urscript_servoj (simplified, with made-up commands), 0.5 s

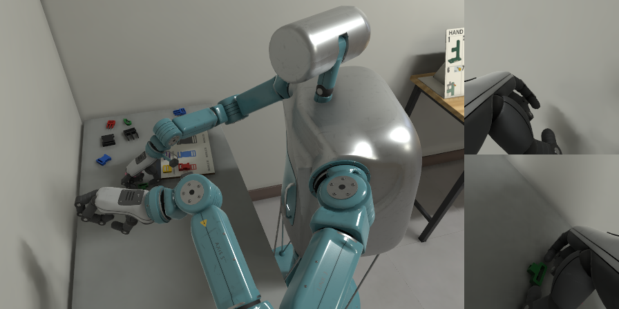R joints 55 24 -51 92 29 -71 32, 602 -112 0, 0 0 -100, 96 29 0, 27, tips 16 18 107, 16 76 107, 6 43 74. L joints 81 65 -52 133 31 -75 63, 569 261 303, 57 0 -82, -82 0 -57, 23, tips 17 -20 106, 17 -73 107, 7 -43 74. Torso joints 210. Base. Camera 328 660 852, -2 -74 -67, -100 0 2
right: servoj([0.9686, 0.4253, -0.8831, 1.6066, 0.4981, -1.2413, 0.5514])
right: rq_move(183)
right: set_thumb([0.016, 0.018, 0.107])
right: set_index([0.016, 0.076, 0.107])
right: set_middle([0.006, 0.043, 0.074])
left: servoj([1.4064, 1.1332, -0.9048, 2.3288, 0.5494, -1.3135, 1.1054])
left: rq_move(194)
left: set_thumb([0.017, -0.020, 0.106])
left: set_index([0.017, -0.073, 0.107])
left: set_middle([0.007, -0.043, 0.074])
set_torso([0.210])
set_base([0.000, 0.000, 0.0000])

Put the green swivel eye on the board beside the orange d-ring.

right: servoj([0.9607, 0.4237, -0.8858, 1.5984, 0.4914, -1.2284, 0.5507])
right: rq_move(197)
right: set_thumb([0.016, 0.023, 0.107])
right: set_index([0.016, 0.071, 0.108])
left: servoj([1.4064, 1.1326, -0.9051, 2.3280, 0.5492, -1.3132, 1.1051])
left: rq_move(193)
left: set_thumb([0.017, -0.021, 0.107])
left: set_index([0.016, -0.073, 0.107])
set_base([0.000, 0.000, -0.0002])
